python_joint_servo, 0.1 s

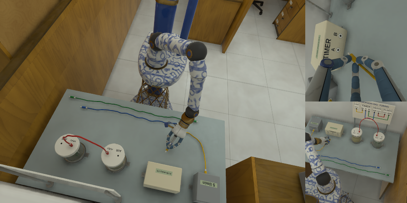R joints -45 55 -12 102 94 -31 145, 593 189 58, 64 -31 -71, -64 30 -71, 11, tips 0 -21 146, 9 3 147, -10 4 147. Torso joints 572. Base. Camera 951 82 1102, -52 -4 -85, -19 98 7
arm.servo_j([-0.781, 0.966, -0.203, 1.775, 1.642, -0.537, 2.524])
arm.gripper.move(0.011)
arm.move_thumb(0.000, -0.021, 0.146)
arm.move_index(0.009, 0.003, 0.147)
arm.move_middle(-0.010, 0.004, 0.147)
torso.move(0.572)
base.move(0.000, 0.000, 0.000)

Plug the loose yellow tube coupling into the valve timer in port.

arm.servo_j([-0.790, 0.965, -0.245, 1.791, 1.388, -0.435, 2.632])
arm.gripper.move(0.000)
arm.move_thumb(0.000, -0.022, 0.146)
arm.move_index(-0.002, 0.003, 0.142)
arm.move_middle(0.000, 0.003, 0.142)
